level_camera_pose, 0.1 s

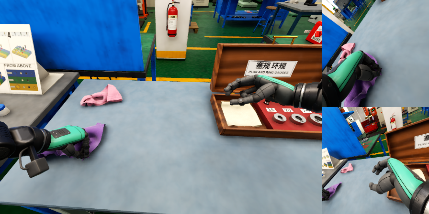R 209 271 325, -87 50 5, 6 0 100, 34, tips 15 22 124, 24 71 126, 6 71 125, -10 40 66, -21 39 59. L -255 428 227, -1 100 -1, -55 -1 -83, 0, tips 14 -38 125, 24 -47 124, 2 -47 125, -10 -41 57, -21 -41 52. Base. Head 4 36. Camera 444, -1 70 72, 100 1 0
R552568331413550505506500600034t500500500i500500500m500500500r500500500l500500500 L436607307499600499445499417000t500500500i500500500m500500500r500500500l500500500 B500500500 E500500

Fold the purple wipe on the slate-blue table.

Rt500499500 L437604308499600498445498417000t504477491i496508496m502508495r499500500
